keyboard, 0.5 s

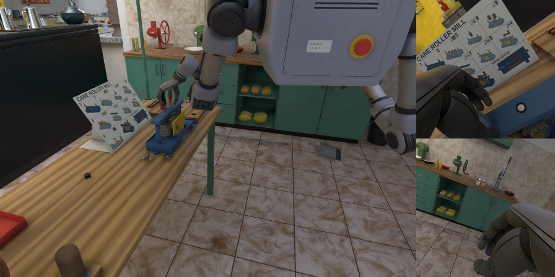R 603 325 1098, -14 92 38, 42 -29 86, 14, tips 15 32 124, 22 61 125, 5 61 125, -11 40 66, -27 38 60. L -189 451 1204, -1 100 -1, 99 1 -17, 34, tips 15 -23 124, 23 -70 125, 5 -72 125, -13 -73 122, -34 -74 109. Base. Camera 645, 0 48 88, 100 -1 0

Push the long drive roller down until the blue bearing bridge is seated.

L> a3 s13 i1 q1 z2 thumb 0 2 1 index 0 -2 1 middle 0 -1 1
